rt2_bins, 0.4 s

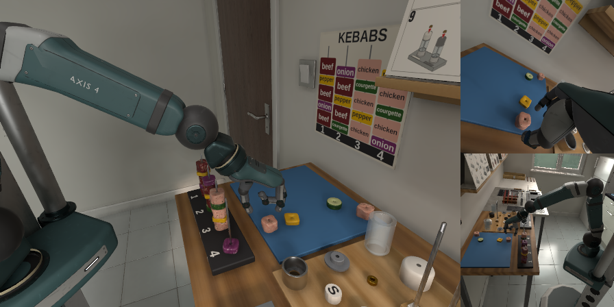R 510 304 75, -5 10 -99, 92 40 0, 30, tips 15 16 124, 15 78 126, 6 43 74. Base. Camera 654 -104 406, -42 81 -41, 90 43 -9

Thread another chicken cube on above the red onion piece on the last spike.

0 132 134 115 126 128 129 176 128 128 128 128 128 128 128 128 128 128 128 128
